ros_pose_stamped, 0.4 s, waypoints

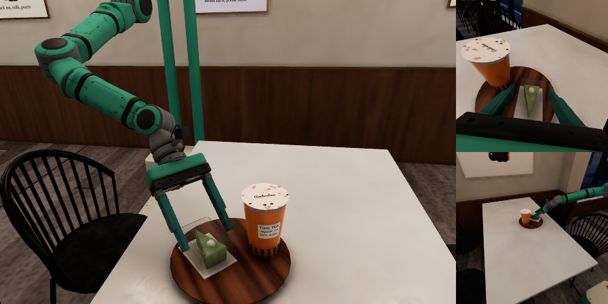R 788 444 822, 53 54 -65, 71 -71 0, 91. Camera 1274 594 1249, -88 -18 -43, -18 98 -3
pose: {position: {x: 0.7881, y: 0.4442, z: 0.8219}, orientation: {x: -0.840, y: -0.347, z: -0.384, w: 0.160}}
gripper: {position: 0.0908}

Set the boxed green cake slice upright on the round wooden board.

pose: {position: {x: 0.7746, y: 0.4359, z: 0.8574}, orientation: {x: -0.900, y: -0.287, z: -0.307, w: 0.118}}
gripper: {position: 0.0699}
